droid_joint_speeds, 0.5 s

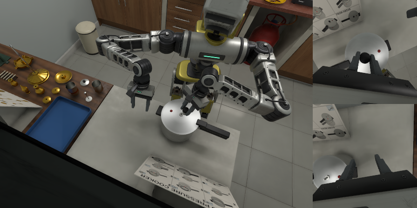R joints 79 78 -62 134 -96 94 59, 366 -295 242, 32 -3 -95, -9 -100 0, 58. L joints 88 9 -74 112 -103 93 52, 348 -81 247, 23 -26 -94, -75 -66 0, 28. Torso joints 420. Base. Camera 743 -163 941, -50 -7 -86, -17 99 2

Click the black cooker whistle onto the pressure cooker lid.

[0.00, 0.00, 0.00, 0.00, 0.00, 0.00, 0.00, 0.47, -0.02, -0.06, -0.06, 0.06, -0.06, 0.00, 0.12, 0.84, 0.000, 0.000, 0.000, 0.000]
